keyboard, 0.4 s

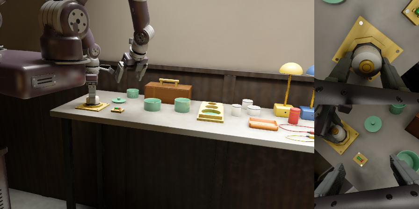R -115 220 1148, -30 84 45, 83 0 56, 94. L -289 338 1215, 0 100 0, 18 0 -98, 58. Base. Camera 379, 1 28 96, 100 -4 0

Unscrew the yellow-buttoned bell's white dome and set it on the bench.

L> d1 r34 q13 x10
